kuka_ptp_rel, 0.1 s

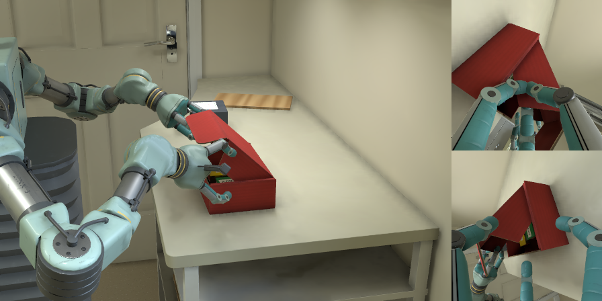R joints 42 59 -46 133 -150 55 36, 507 -157 116, 69 57 -44, -54 0 -84, 87, tips 0 -52 147, 45 26 146, -45 26 147. L joints 41 46 -43 128 -156 63 58, 543 109 112, 70 -58 -42, 69 40 60, 2, tips 0 5 145, 6 -3 146, -13 -7 148. Torso joints 334. Base. Camera 233 -1327 641, 22 90 -37, 97 -24 0

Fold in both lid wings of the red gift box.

R: PTP_REL {A1 5.30, A2 0.21, A3 -0.69, A4 -0.30, A5 3.52, A6 6.84, A7 -1.53}
R: GRIP(87.1)
L: GRIP(5.0)
